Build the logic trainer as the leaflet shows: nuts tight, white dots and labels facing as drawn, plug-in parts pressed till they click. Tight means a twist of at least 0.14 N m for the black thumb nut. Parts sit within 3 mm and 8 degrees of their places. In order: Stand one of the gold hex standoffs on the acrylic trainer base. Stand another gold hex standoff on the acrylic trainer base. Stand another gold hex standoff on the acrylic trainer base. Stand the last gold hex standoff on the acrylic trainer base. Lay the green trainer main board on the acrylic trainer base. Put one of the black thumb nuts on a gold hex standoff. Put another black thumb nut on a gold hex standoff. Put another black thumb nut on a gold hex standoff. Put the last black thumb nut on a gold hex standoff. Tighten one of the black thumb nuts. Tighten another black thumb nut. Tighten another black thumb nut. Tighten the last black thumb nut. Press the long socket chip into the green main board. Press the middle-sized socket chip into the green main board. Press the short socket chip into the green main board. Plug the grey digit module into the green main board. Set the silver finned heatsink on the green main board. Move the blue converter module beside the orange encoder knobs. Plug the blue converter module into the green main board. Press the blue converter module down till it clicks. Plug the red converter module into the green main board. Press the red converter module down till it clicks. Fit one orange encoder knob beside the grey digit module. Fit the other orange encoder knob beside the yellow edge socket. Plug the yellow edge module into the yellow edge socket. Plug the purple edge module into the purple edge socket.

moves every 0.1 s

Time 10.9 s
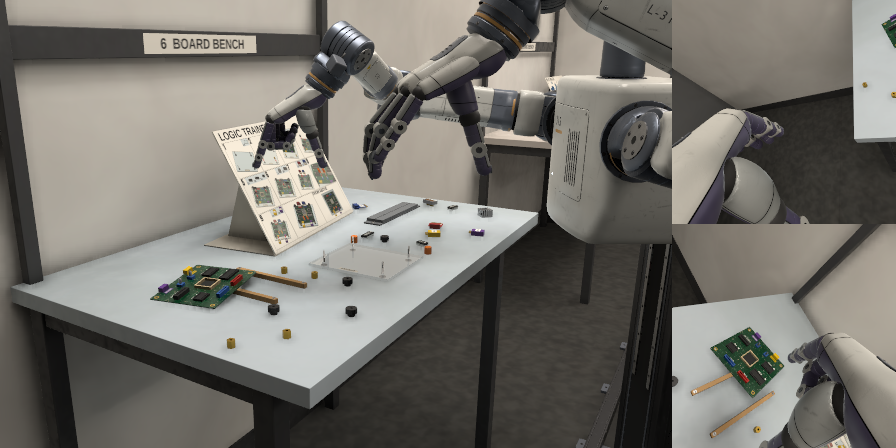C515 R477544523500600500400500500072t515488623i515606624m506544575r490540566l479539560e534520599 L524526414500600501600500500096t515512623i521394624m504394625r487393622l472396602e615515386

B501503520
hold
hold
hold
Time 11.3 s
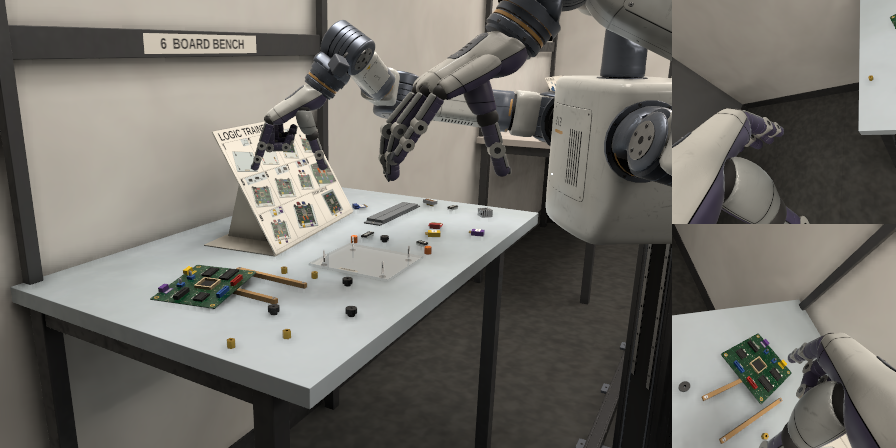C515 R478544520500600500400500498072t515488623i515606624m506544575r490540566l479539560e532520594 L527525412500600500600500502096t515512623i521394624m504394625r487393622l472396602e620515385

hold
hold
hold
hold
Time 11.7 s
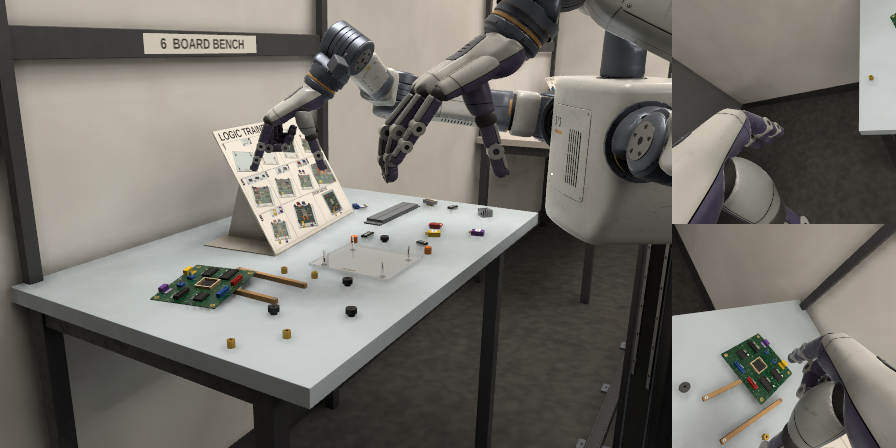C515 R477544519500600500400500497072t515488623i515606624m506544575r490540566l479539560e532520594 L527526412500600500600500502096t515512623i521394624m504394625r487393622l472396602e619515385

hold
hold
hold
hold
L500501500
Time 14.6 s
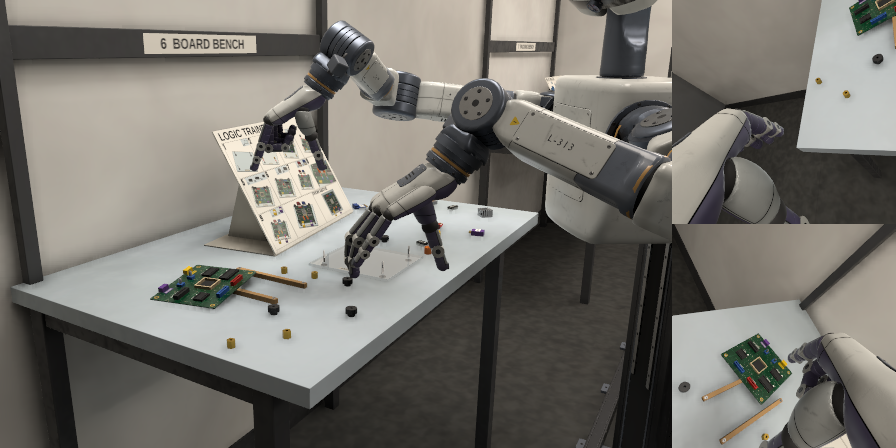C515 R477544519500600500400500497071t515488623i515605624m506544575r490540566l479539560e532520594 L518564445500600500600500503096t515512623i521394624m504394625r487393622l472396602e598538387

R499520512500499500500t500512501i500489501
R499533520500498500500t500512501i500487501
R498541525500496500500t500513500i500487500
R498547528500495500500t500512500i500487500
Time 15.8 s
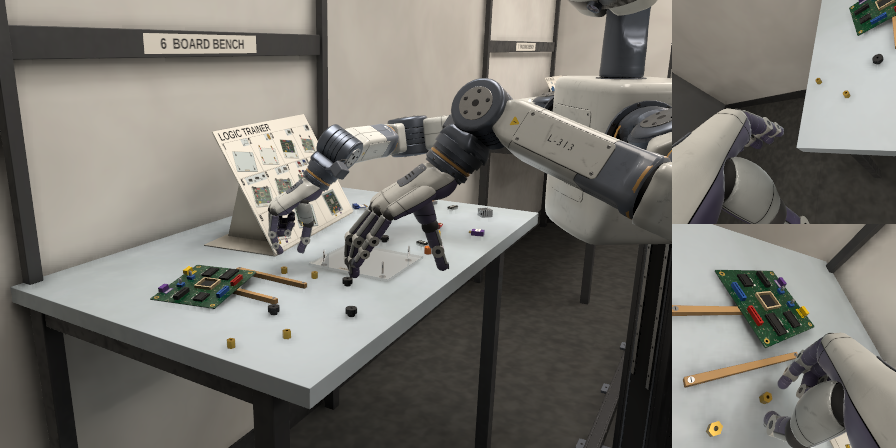C515 R475592548500600500402500482014t515526624i516566625m506544574r490540566l479539559e543546623 L518564445500600500600500503096t515512623i521394624m504394625r487393622l472396602e598538387

Rt500504499i500496499m500500499r500500499l500500499
Rt501513497i501491497m500500498r500500498l500501498
Rt500498501i499503502m500500502r500500501l500500501
Rt500505499i500495499m500500499r500500499l500500499
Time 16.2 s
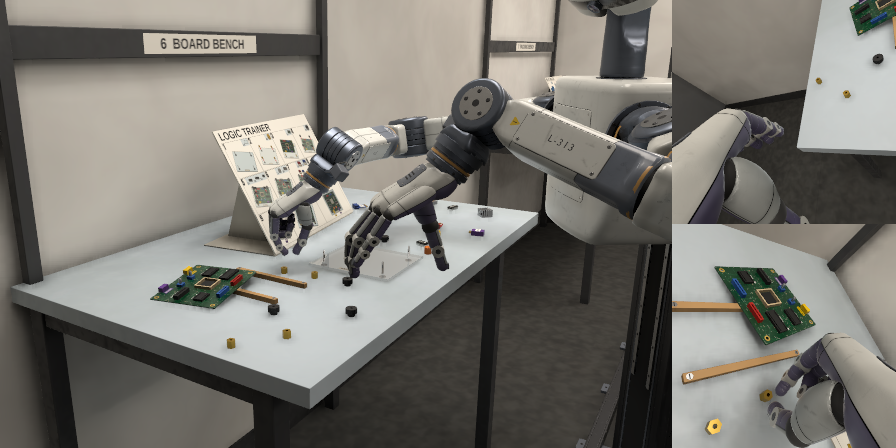C515 R475592548500600500402500482002t516534623i516559624m506543573r490540565l479539558e543546624 L518564445500600500600500503096t515512623i521394624m504394625r487393622l472396602e598538387

R498502499500499500500t499492502i498509502m500500502r500500502l500500502
R494507498501497500500
R492512498501497500500i499508502
R492515498500497500500
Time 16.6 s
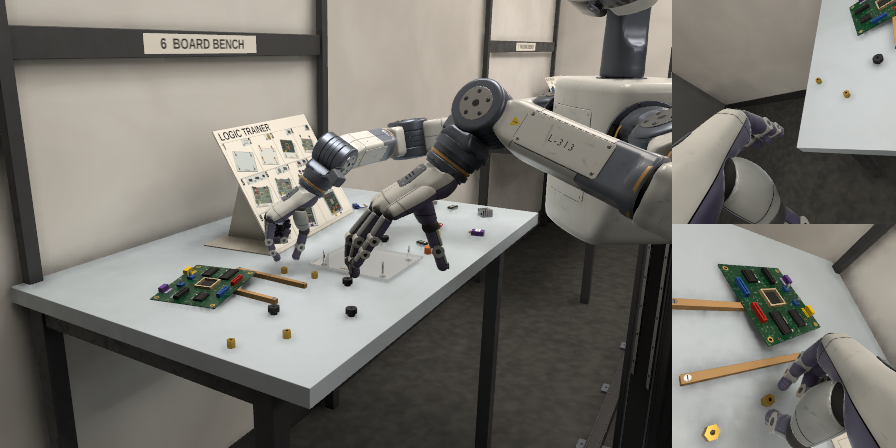C515 R473595547500600500402500479012t515528624i515566625m506544574r490540566l478539560e543547623 L518564445500600500600500503096t515512623i521394624m504394625r487393622l472396602e598538387

R495516499
R498515500
R500512500
R500506500
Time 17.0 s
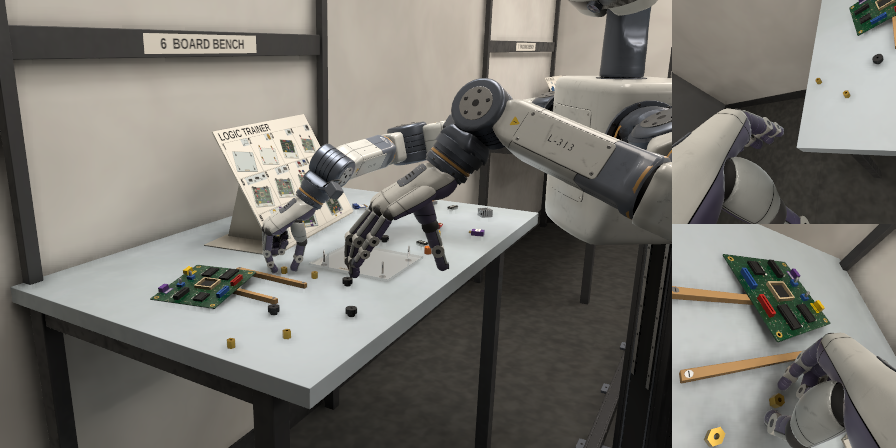C515 R472601547500600500402500478012t515527624i515566625m506544574r490540566l478539560e543550622 L518564445500600500600500503096t515512623i521394624m504394625r487393622l472396602e598538387

hold
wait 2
Rt500504500i500495500
hold
Rt500504500i500494500
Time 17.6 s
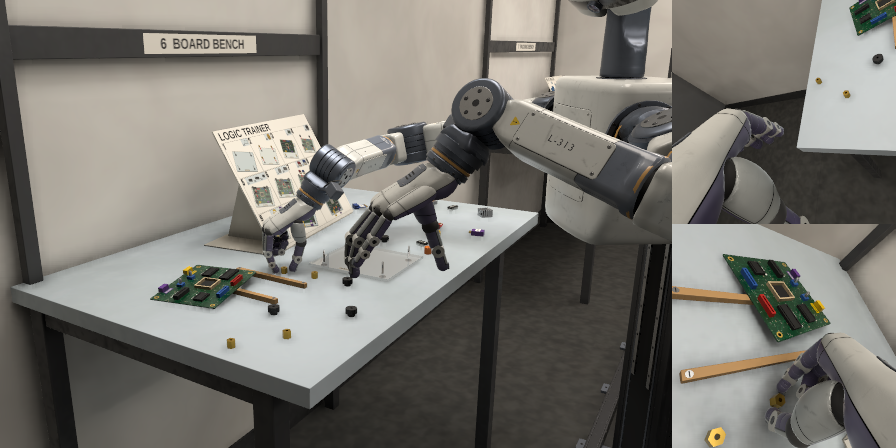C515 R472601547500600500402500478007t515530624i515563626m506544574r490540566l478539560e543550622 L518564445500600500600500503096t515512623i521394624m504394625r487393622l472396602e598538387

Rt500503500i501494500
Rt500503500i501494500
Rt500503501i501493500
Rt500503500i501493499
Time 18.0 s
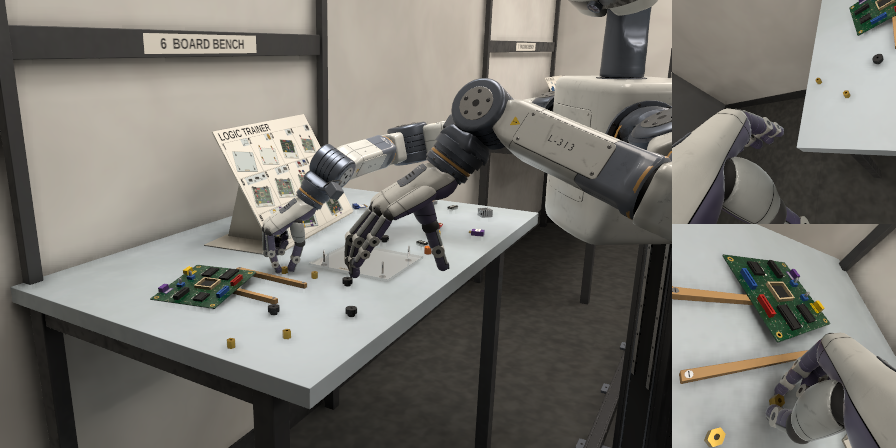C515 R472600547500600500402500478002t515533625i516558627m506544574r490540566l478539560e543550622 L518564445500600500600500503096t515512623i521394624m504394625r487393622l472396602e598538387

Rt500501500i500496499
Rt500506498i501493497m500500499r500500499l501500499
Rt501511496i502490496m500500497r500500497l501500497
Rt501512496i502488496
Rt501512496i502488496m500500497r500500497l501500497
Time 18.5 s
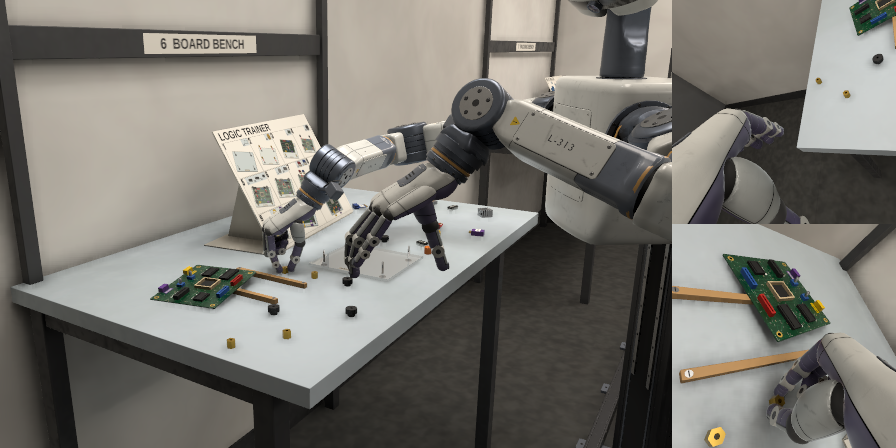C515 R472601547500600500402500478001t515534624i516556626m506544572r490540564l479539557e543550622 L518564445500600500600500503096t515512623i521394624m504394625r487393622l472396602e598538387

Rm500500497r500500497l500500498
Rm500500497r500500497l500500498
Rm500500497r500500497l500500498
hold
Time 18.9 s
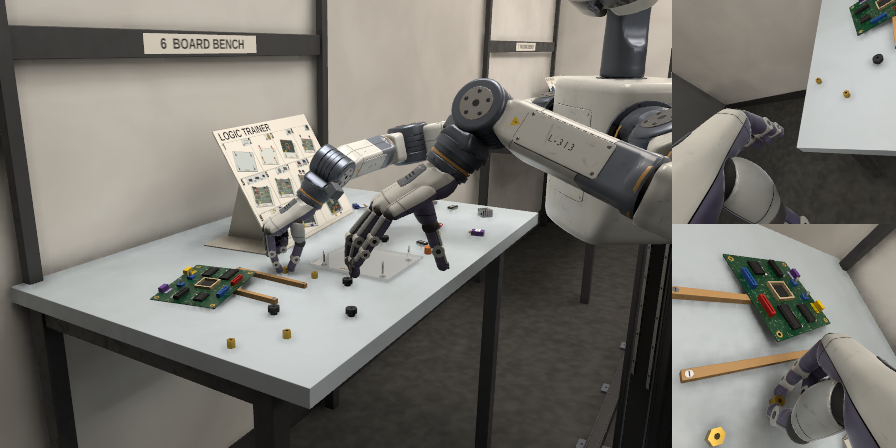C515 R472601547500600500402500478001t515534624i516556626m506544568r491540560l479540554e543550622 L518564445500600500600500503096t515512623i521394624m504394625r487393622l472396602e598538387

R500496500m500500497r500501497l500501498
R500487500
R502474502500498500500m500500497l500501498
R507464504500495500500m500500497r499501498l500501498
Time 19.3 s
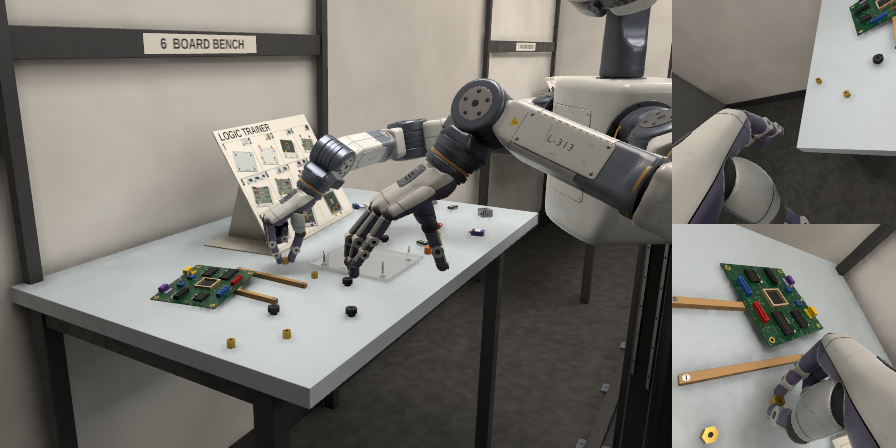C515 R473594548500600500403500476001t515534624i516556626m506544565r491541558l479541552e543548623 L518564445500600500600500503096t515512623i521394624m504394625r487393622l472396602e598538387

R518465509500492500500
R530473516500491500500
R538487521500491500500m500501499r500502499
R539501522500492499500
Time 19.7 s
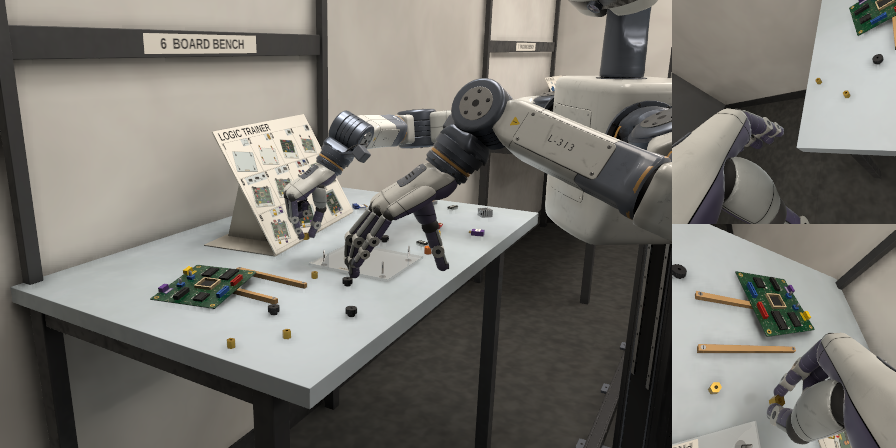C515 R485585554499600500406499465001t515534624i516556626m506545563r490543556l478541551e549542633 L518564445500600500600500503096t515512623i521394624m504394625r487393622l472396602e598538387

R531512517500493499500
R518518510
R508517504500498499500
hold
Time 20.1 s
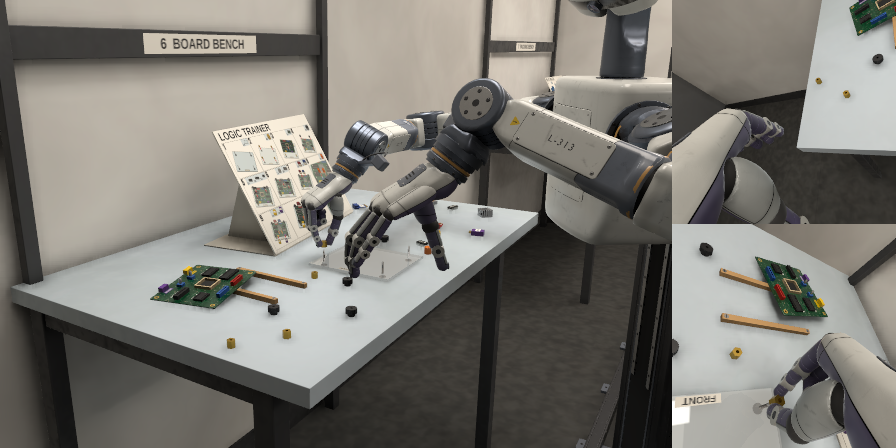C515 R492591558500600500408500460001t515534624i516556626m506545563r490543556l478541551e555545640 L518564445500600500600500503096t515512623i521394624m504394625r487393622l472396602e598538387

hold
R500500500
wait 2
R499502500
R500504499
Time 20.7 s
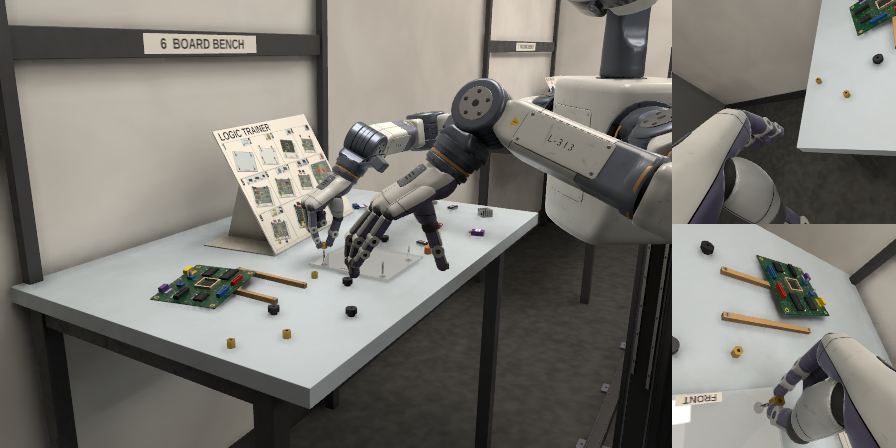C515 R492591558500600500408500460001t515534624i516556626m506545562r490543556l478541551e556545640 L518564445500600500600500503096t515512623i521394624m504394625r487393622l472396602e598538387

R500505499
R500505499
R500505500
R500506500
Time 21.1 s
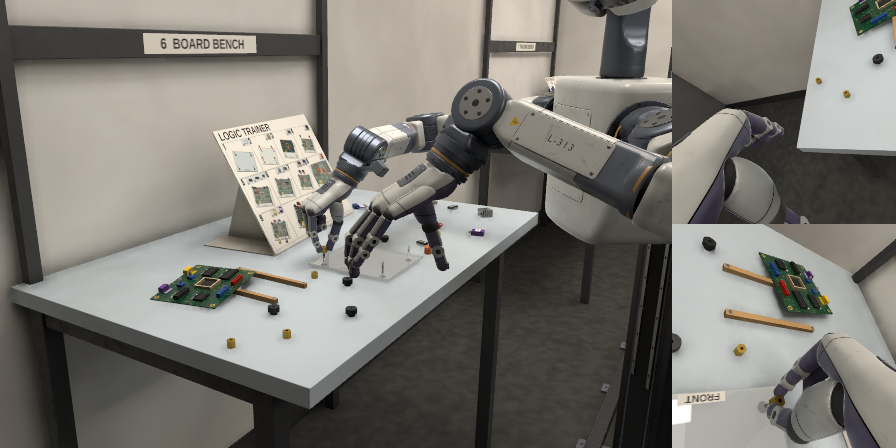C515 R492594558500600500409500460001t515534624i516556626m506545562r490543556l478541551e556546640 L518564445500600500600500503096t515512623i521394624m504394625r487393622l472396602e598538387

R500506500
R500506500
R500505500
R500505500
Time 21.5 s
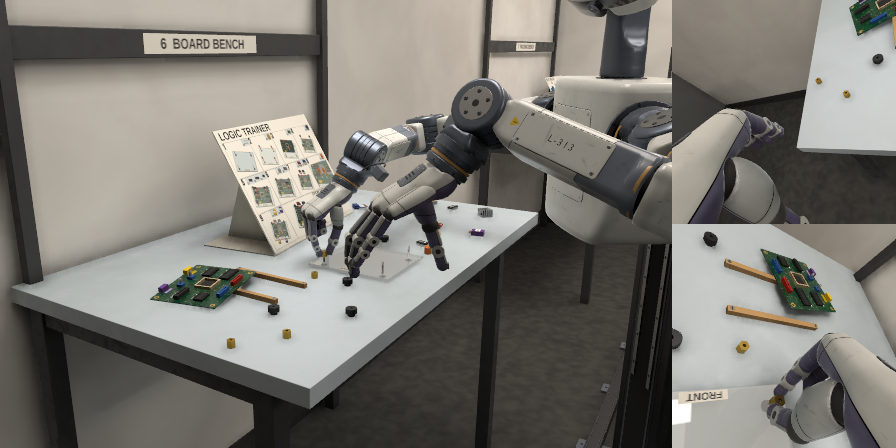C515 R492596558500600500409500460001t515534624i516556626m506545562r490543556l478541551e556547640 L518564445500600500600500503096t515512623i521394624m504394625r487393622l472396602e598538387

R500506500t502511497
R500506500
R500506500
R500505500500500501500
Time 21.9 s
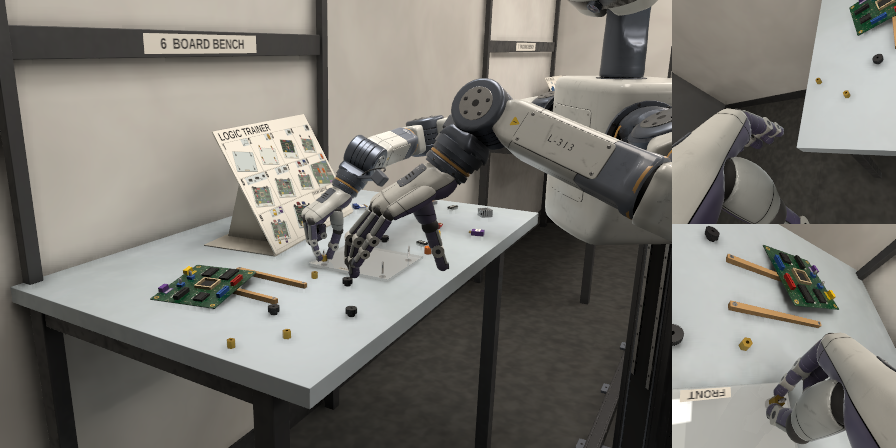C515 R492598558500600500408500460001t515534624i516556626m506545562r490543556l478541551e556548640 L518564445500600500600500503096t515512623i521394624m504394625r487393622l472396602e598538387

hold
hold
R500501500
hold
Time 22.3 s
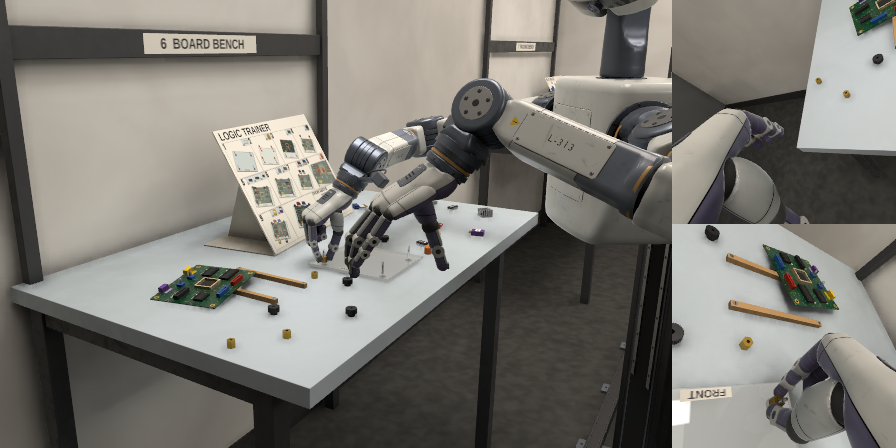C515 R492599558499600500408500460001t515534624i516556626m506545562r490543556l478541551e556548640 L518564445500600500600500503096t515512623i521394624m504394625r487393622l472396602e598538387

hold
R500500500t501506498i501494498
R500499500t500501500i500499500
Rt500498500i500502500
Rt500496500i500504500
Rt500491500i499511499m500500502r500499502l500499501
Rm500497504r500496503l501497503
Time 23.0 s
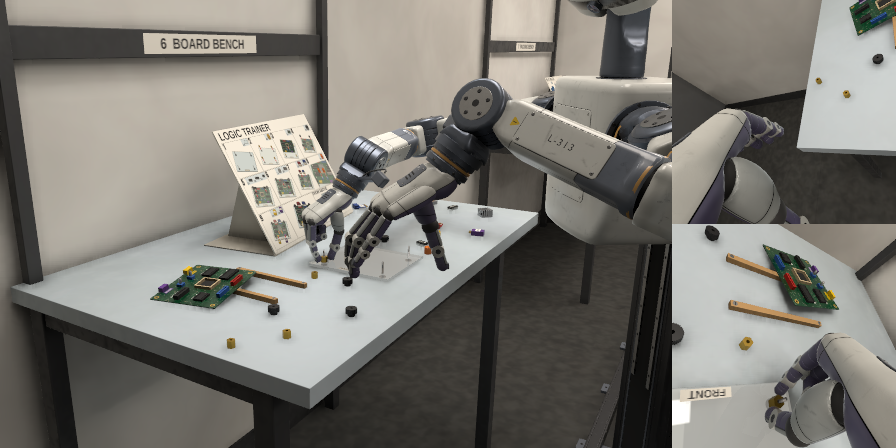C515 R492598558500600500408500460009t515529624i516561626m506545563r490543556l478541551e556548640 L518564445500600500600500503096t515512623i521394624m504394625r487393622l472396602e598538387

Rt500498500i499506500m500500505r500499505l501498505
Rm500498506r500499503
Rm500500507r500501505l500500502
Rl500500502 Lm500501500
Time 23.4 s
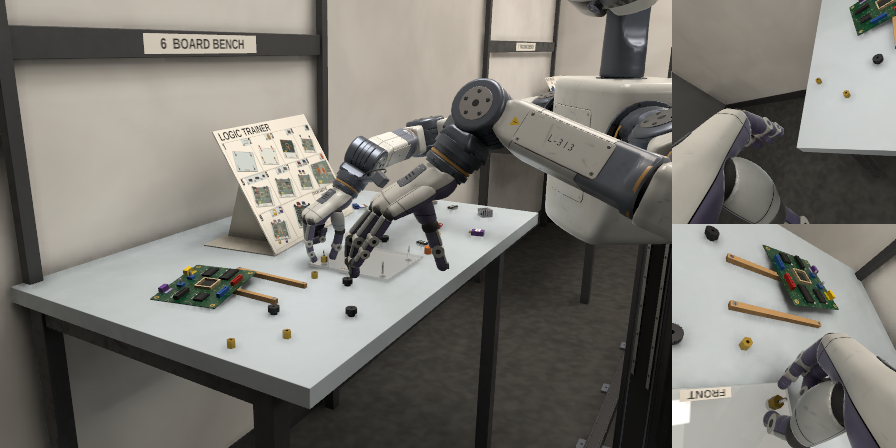C515 R492598558500600500408500460013t515526624i515567626m506542570r490541561l479539556e556548640 L518564445500600500600500503096t515512623i521394624m504394625r487393622l472396602e598538387

Rm500501504r500501503 Li498500500m500515500r500508501l500501501
Rr500500502l500500502 Li496500500m500547485r500538496l502520507
Li495500500m501555465r502563471l505552498
Rl501500502 Lm502541453r502553450l507562471
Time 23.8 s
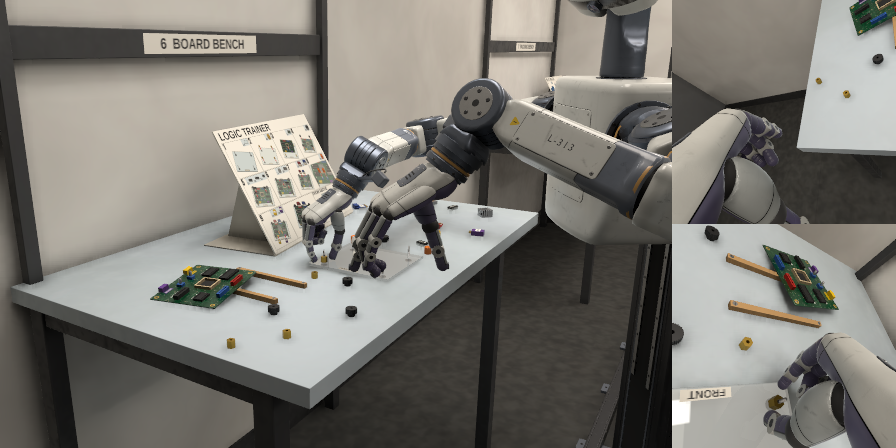C515 R492598558500600500408500460013t515527624i515567626m507543574r490541565l478539558e556548640 L518564445500600500600500503080t515512623i517394624m504440610r487435615l474421609e598538387

Rr500499501 Li498500500m502517465r502525452l505540452
Rl500500501 Lr501504474l502513464
Ll500500483
Lr500500498
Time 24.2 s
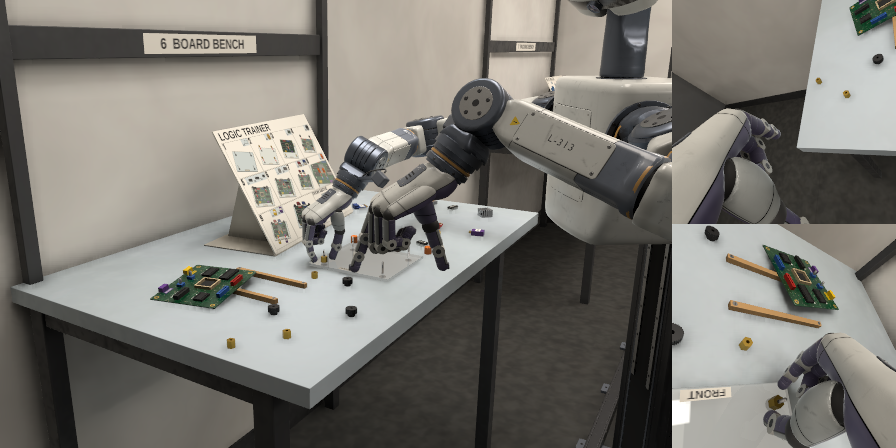C515 R492598558500600500408500460013t515527624i515567626m507543574r490540566l479539560e556548640 L518564445500600500600500503072t515512623i515395624m506457575r490460568l478462563e598538387

R500495501 L496503503t500489501i500511501r500500498l500499497
R501485501 L490508508
R503474506499503500500 L481515516500498500500t500486501i500514501
R508467515500506500500 L472521523500495500500t500488500i500513500
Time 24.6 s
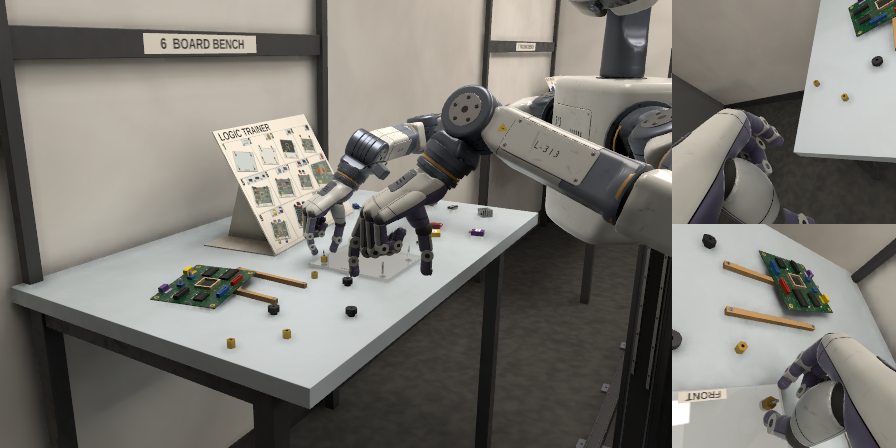C515 R492593559499600500408499461013t515527624i515567626m507543574r490540566l478539560e556546641 L514567448500600500600500504054t515500624i515407625m506457575r490460566l478461560e592541388

R513465526500508500500 L466526528500493500500t500487500i500513500l501500500
R518467534500510500500 L464527530500492500500t500487500i500512500
R521471538500511499500 L464528531499491501500t500488500i500512500
R524474540500512499500 L464528531499490501500t500490500i500512500
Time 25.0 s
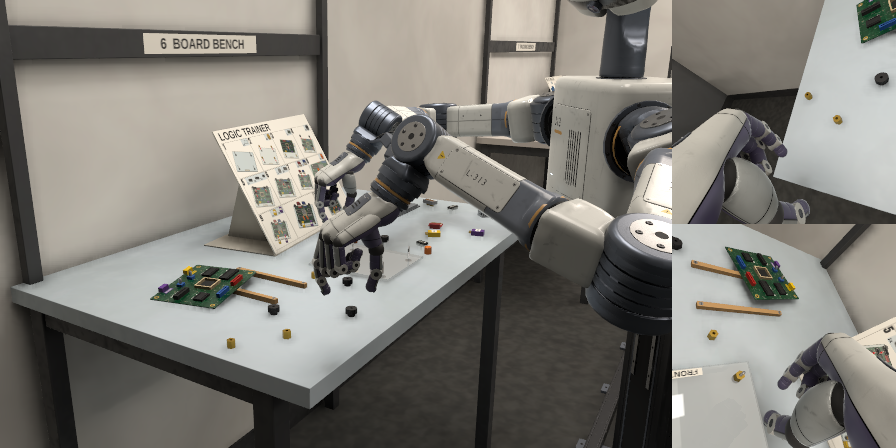C515 R499580571499600500404499474013t515527624i515567626m507543574r490540566l478539560e565539650 L500578460500600500599500515030t515485625i515424625m506457575r490460566l479461560e574552399

R523476541500511499500 L464528530500490501500t500491500i500510500e463517535
R524477543500511499500 L465528528500491500500t500491500i500505500
R523479541500511500500 L470523524499494501500t500499499i500503499m500500499
R522479539500510500500 L477519519500496501500t501489497i501514496m500500498r500500498l500500498
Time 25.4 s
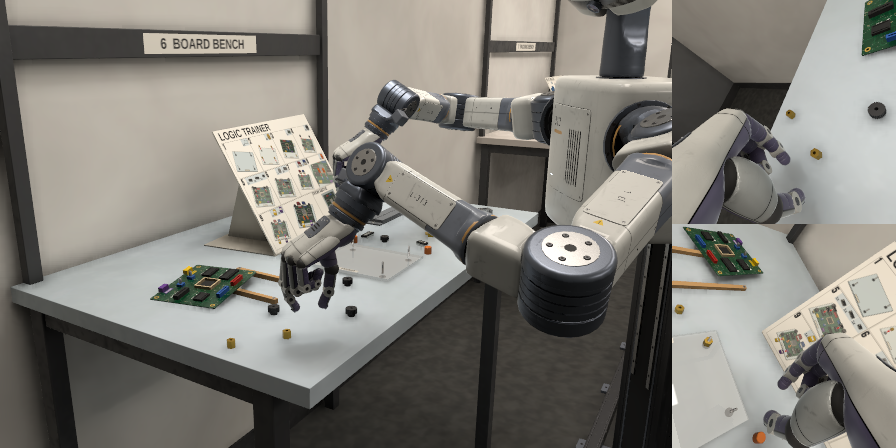C515 R508570588500600500401499489013t515527624i515567626m507543574r490540566l478539560e581534659 L486589471501600500596500526015t515475624i516433625m506457575r490460566l479461560e560558413

R519482534500507499500 L485513512t500497499i500503499m500500499r500499500l500500499
R515486526500505499500 L494506505500499500500t501487498i501510498m500500498r500499498l500500498
R509491516 Lt499503501i499493502m500500501r500500501l500500501
R504495507 Lt500497500i500503500m500499500r500501500l501500500
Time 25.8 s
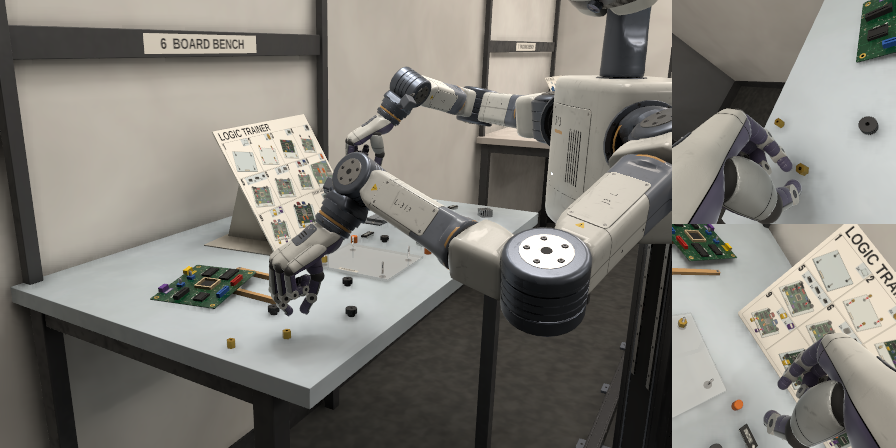C515 R514564600500600499400500497013t515527624i515567626m507543574r490540566l478539560e592532663 L482592474500600500596500529003t516466623i516441623m506457573r490459564l479461558e557560417

R501499502 Lt499506502i499493502m500500502r500500502l500500501
Li499495501r500500501l500500501
hold
L499501500t500502500
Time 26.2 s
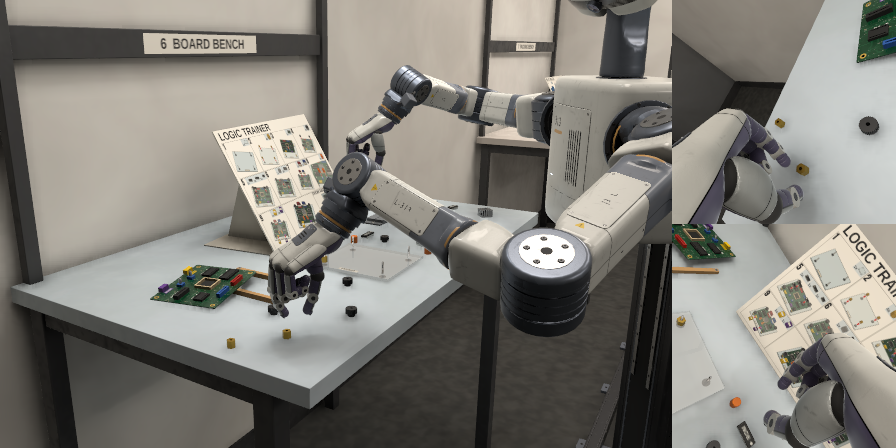C515 R515564600500600500400500497013t515527624i515567626m507543574r490540566l478539560e593531664 L482592474500600500596500528012t515472625i515434625m507457575r490460566l478461560e557560417

L495505499500499500500
L491510499
L490513498500499500500
L493515498
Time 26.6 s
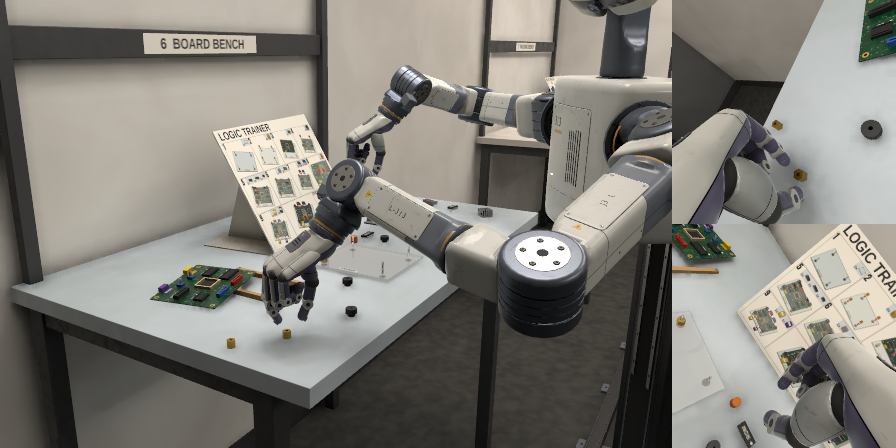C515 R515564600500600500400500497013t515527624i515567626m507543574r490540566l478539560e593531663 L479595474500600500596500529013t515473624i515434625m507457575r490460566l478461560e557561418

L496516499500499501500
L499515500
L500510500
L500504500500500500500
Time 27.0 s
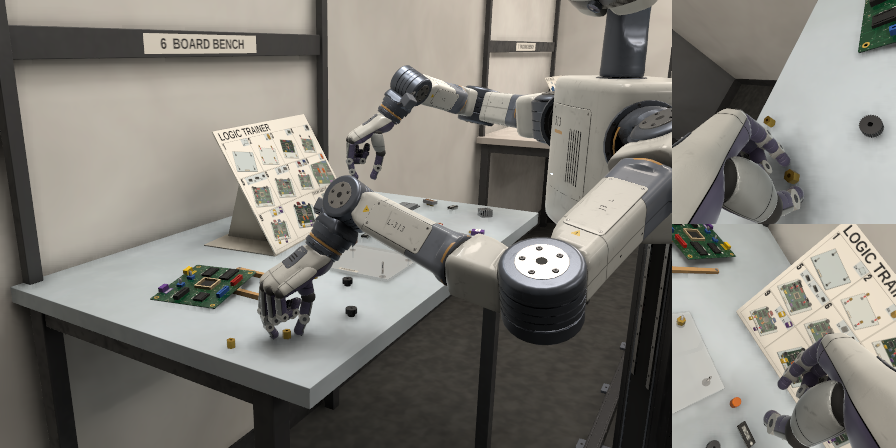C515 R515564600500600500400500497013t515527624i515567626m507543574r490540566l478539560e593531663 L478600473499600500595501530013t515473624i515434625m507457575r490460566l478461560e558564419

hold
hold
Lt500495500i500504500
hold
Lt500495500i500505500
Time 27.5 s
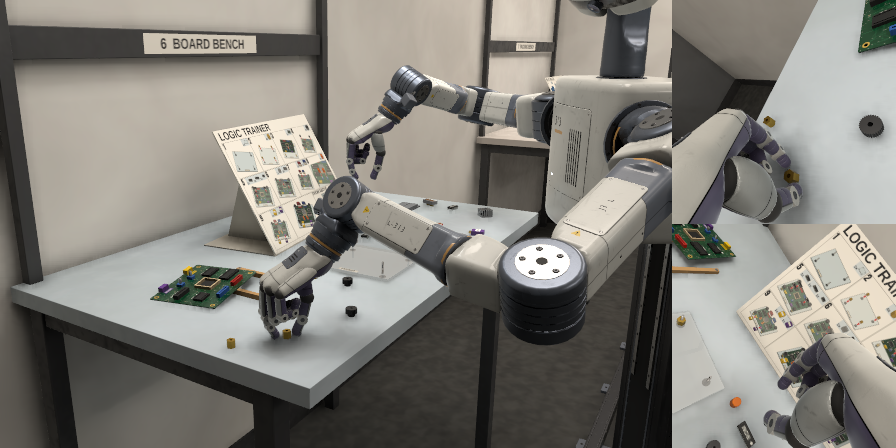C515 R515564600500600500400500497013t515527624i515567626m507543574r490540566l478539560e593531663 L478600473499600500595501530008t515469624i515436625m507457575r490460566l478461560e558564419

Lt500496500i501505500
Lt500496500i501505500
Lt500496500i501506500
Lt500496500i501506500
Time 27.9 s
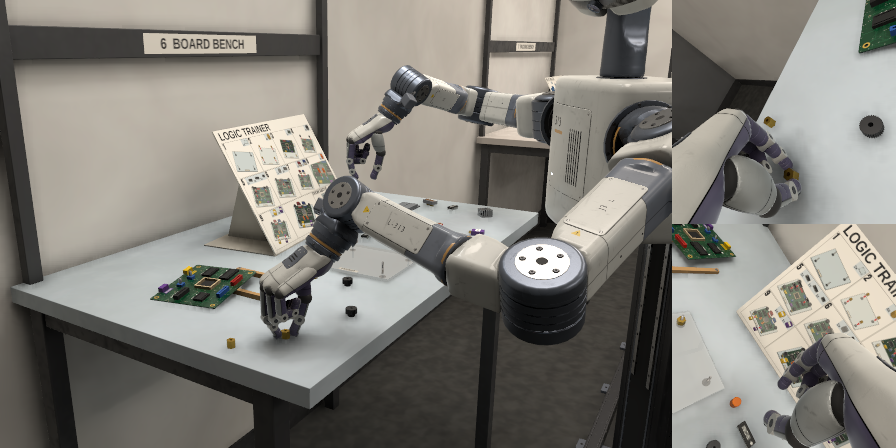C515 R515564600500600500400500497013t515527624i515567626m507543574r490540566l478539560e593531663 L478600473499600500595501530002t515465625i516440626m507457575r490460566l478461560e558564419

Lt500499500i500503499
Lt501495498i501507497m500500499r500500499l501500499
Lt501491497i502510496m500500497r500500497l501500497
Lt501488496i502511496
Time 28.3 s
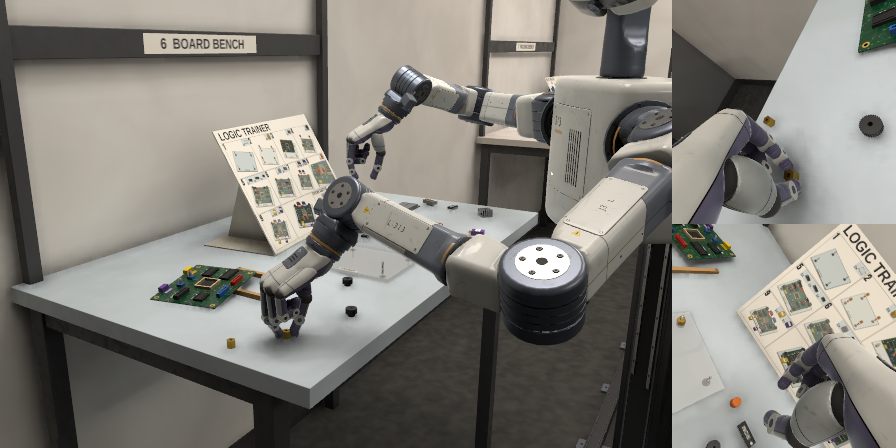C515 R515564600500600500400500497013t515527624i515567626m507543574r490540566l478539560e593531663 L478600473499600500595501530000t515465624i516442625m507457573r490460564l479461558e558564419

Lm500500497r500500497l501500497
Lm500500497r500500497l501500497
Lm500500497r500500497
hold
Lm500500497r500500497l500500498
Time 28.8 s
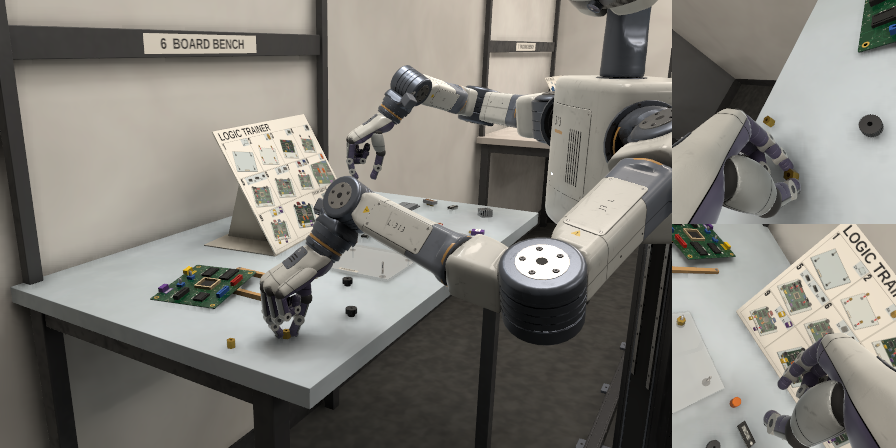C515 R515564600500600500400500497013t515527624i515567626m507543574r490540566l478539560e593531664 L478600474499600500595501530000t515464624i516442625m507457569r490460560l479461554e558564419

hold
L500499500
L500490500500501500500t502489496m500500497r500499498l500499499
L501478502500502500500
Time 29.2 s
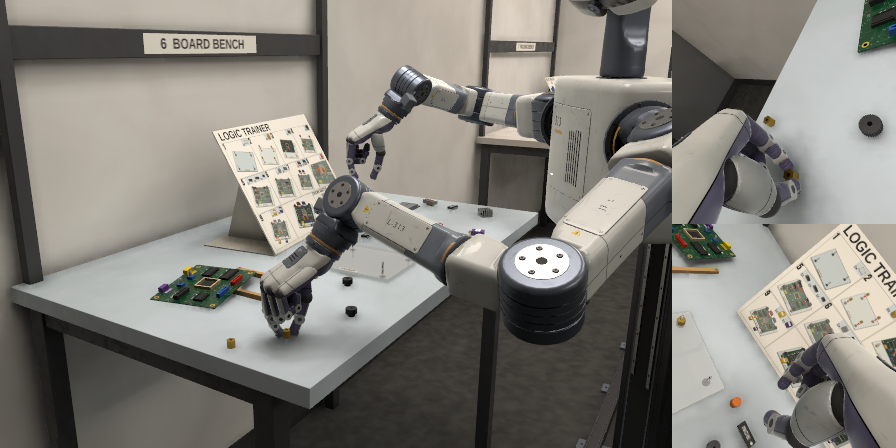C515 R515564600500600500400500497013t515527624i515567626m507543574r490540566l478539560e593531664 L478599474500600500595500530000t515464624i516442625m507456566r491460558l479461553e558563418

L507467511500507500500e494485498
L515464523500511500500m500499498r499499499l500499499e492484500
L523471535500515500500
L528483543500516499500
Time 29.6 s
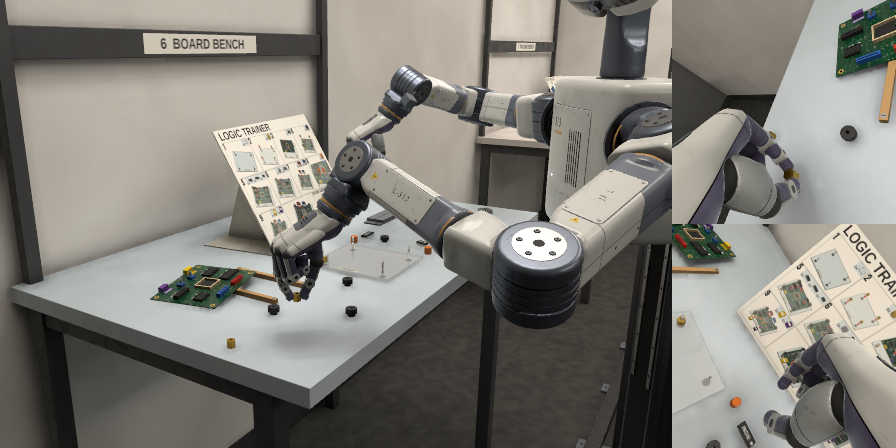C515 R515564600500600500400500497013t515527624i515567626m507543574r490540566l478539560e593532663 L484586482499600500599501516000t515464624i516442625m507456563r490459557l478459551e555558419

L530492547500517499500r500498499l500499499
L531497549500518500500
L532500548500519500500
L532501549501519499500e490503518
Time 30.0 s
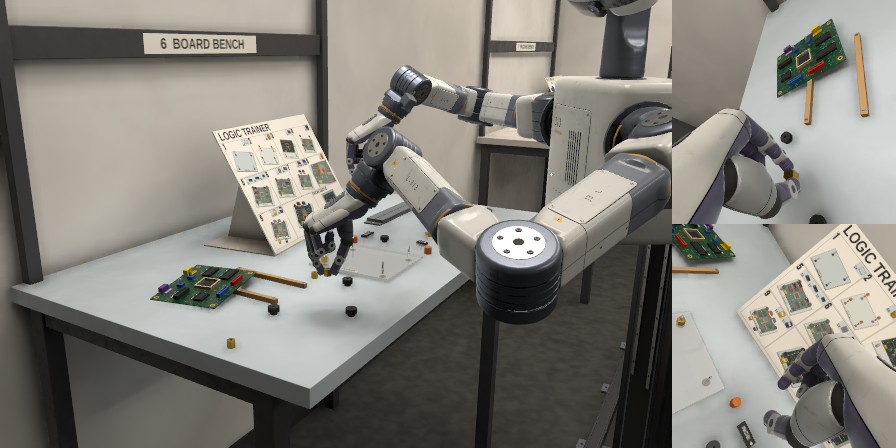C515 R515564600500600500400500497013t515527624i515567626m507543574r490540566l478539560e593532663 L496584501499600499600501491000t515464624i516442625m507455563r490457556l478458551e551560425

L532500549501519499500e489502520
L532500549500518500500e488502523
L532500549500518500500
L531501548500517500500
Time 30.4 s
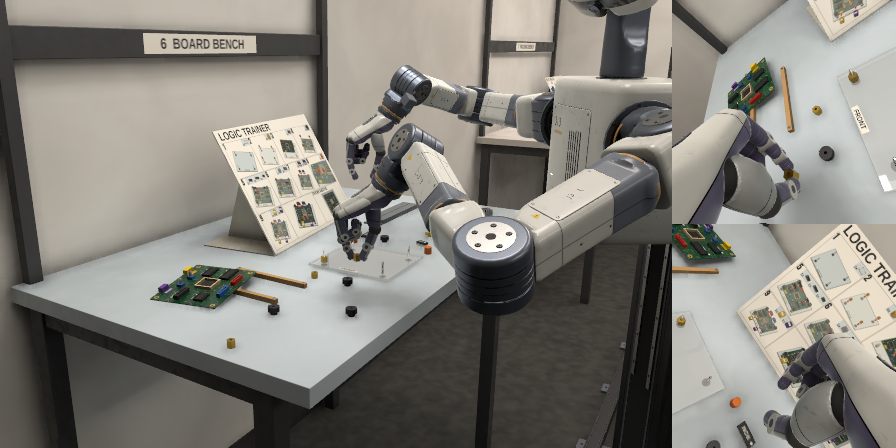C515 R515564600500600500400500497013t515527624i515567626m507543574r490540566l478539560e593532663 L509585522500600500594500466000t515464624i516442625m507455563r490457556l478458551e546561434

L530504545501516500500
L528509542501514500500
L520514530501510499500
L511518517500506499500
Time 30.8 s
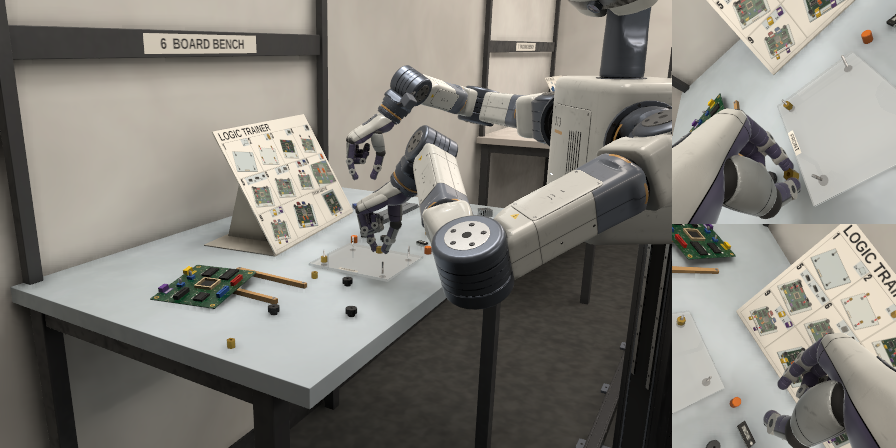C515 R515564600500600500400500497013t515527624i515567626m507543574r490540566l478539560e593532663 L520588538500600500585500448000t515464624i516442625m507455563r490457556l478458550e543564445

L504513506
hold
L500500500
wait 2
L500501500
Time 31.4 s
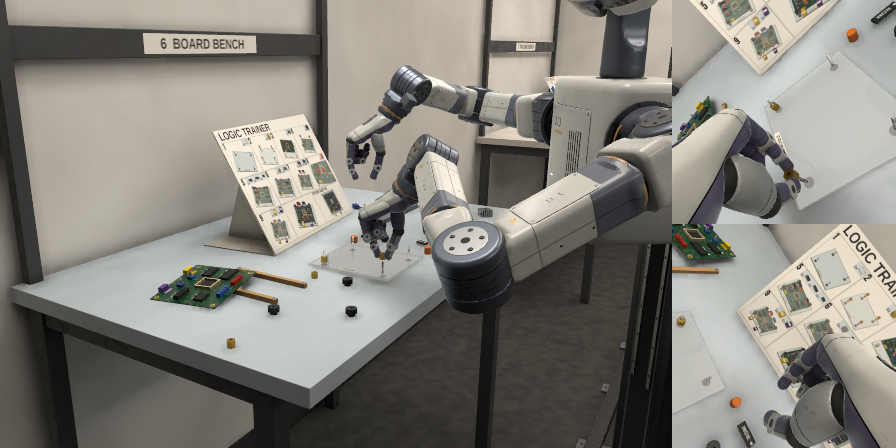C515 R515564600500600500400500497013t515527624i515567626m507543574r490540566l478539560e593532663 L521591540500600500584500446000t515464624i516442625m507455563r490457556l478458550e544566446

L500502500
L500504500
L500505500
L500506500
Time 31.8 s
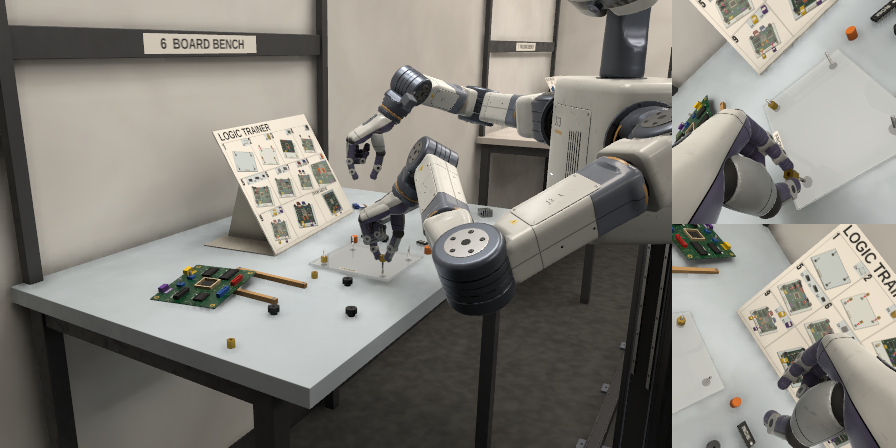C515 R515564600500600500400500497013t515527624i515567626m507543574r490540566l478539560e593532663 L521592540500600500584500446000t515464624i516442625m507455563r490457556l478458550e544567446

L500506500
L500506500
L500505500
L500505500
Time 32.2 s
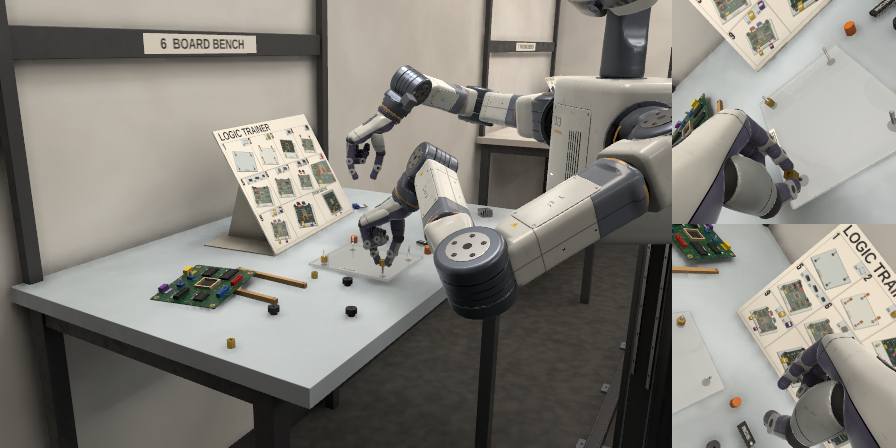C515 R515564600500600500400500497013t515527624i515567626m507543574r490540566l478539560e593532663 L521595540500600500584500446000t515464624i516442625m507455563r490457556l478458550e545568446

L500506500
L500506500
L500506500
L500505500
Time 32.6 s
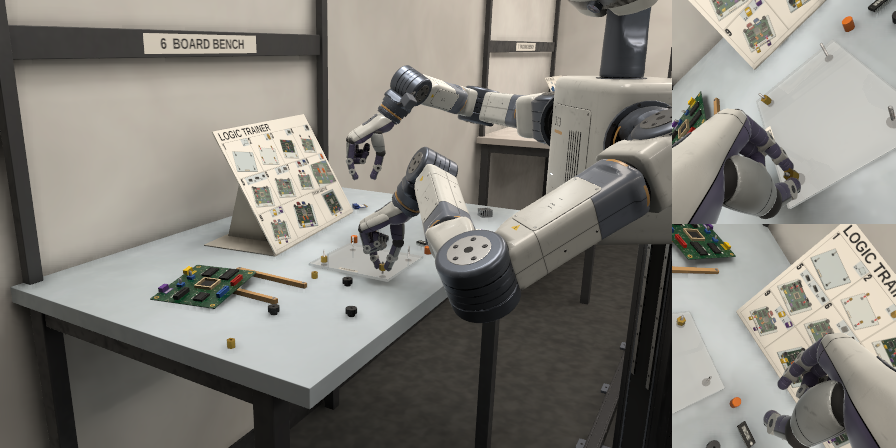C515 R515564600500600500400500497013t515527624i515567626m507543574r490540566l478539560e593532663 L521597540500600500584500446000t515464624i516442625m507455563r490457556l478458550e546569445

L500505500
L500504500
hold
hold
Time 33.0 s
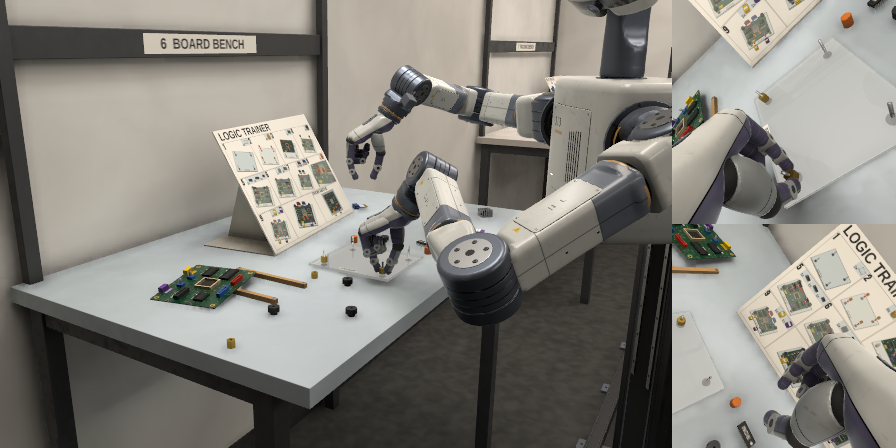C515 R515564600500600500400500497013t515527624i515567626m507543574r490540566l478539560e593532663 L521598540500600500584500446000t515464624i516442625m507455563r490457556l478458550e546570445

L500500500t502491498i501508498
L500499500t500497499i500503499
Lt500501500i500499500
Lt500503500i500497500
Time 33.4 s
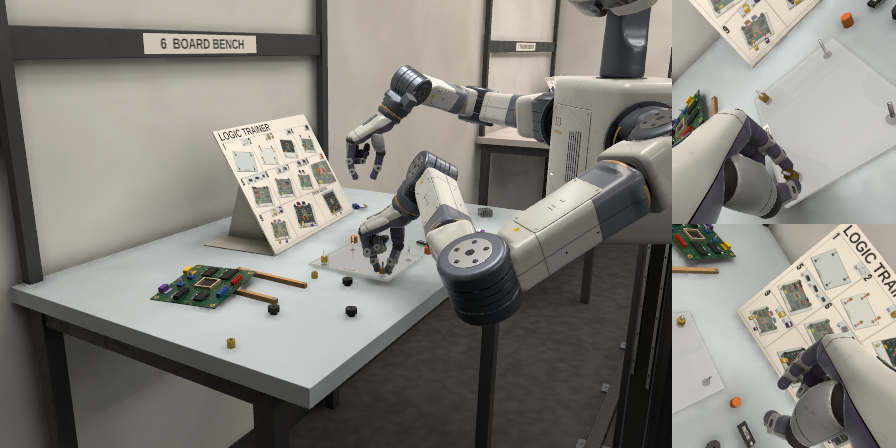C515 R515564600500600500400500497013t515527624i515567626m507543574r490540566l478539560e593532663 L521598540500600500584500446002t515465624i516441626m507455563r490457556l478458550e546570445

Lt500505500i500495500
Lt500508500i499492500m500499503r500502504l500502504
Lt500506500i499494500m500501504r500501504l500501503
Lt500503500i499497500m500501508r500502507l501502505
